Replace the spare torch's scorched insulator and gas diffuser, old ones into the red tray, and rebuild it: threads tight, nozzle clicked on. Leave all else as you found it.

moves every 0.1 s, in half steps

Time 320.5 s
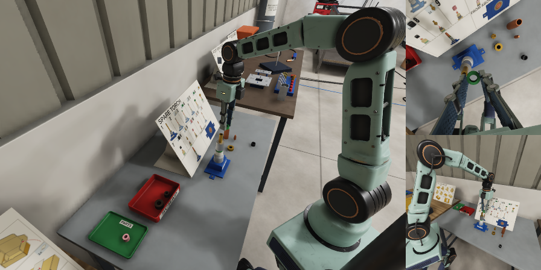C538 R525621419500600500561499579027e579522355

R469518473
R485528487
R496522496
hold
hold
hold
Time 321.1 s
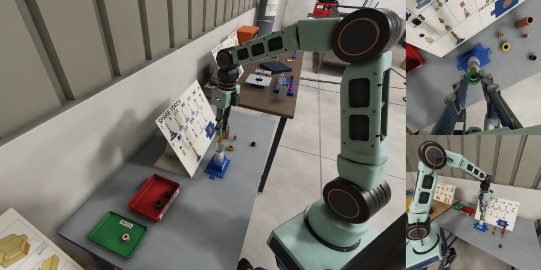C538 R522625416500600500561500579027e577522355

hold
R500504500
R500508500
R500510502
R500510502
R500510500
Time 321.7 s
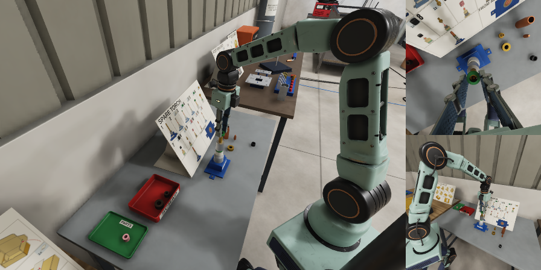C538 R522627416500600500561500579027e577523356

R500508500
hold
hold
hold
R500518500
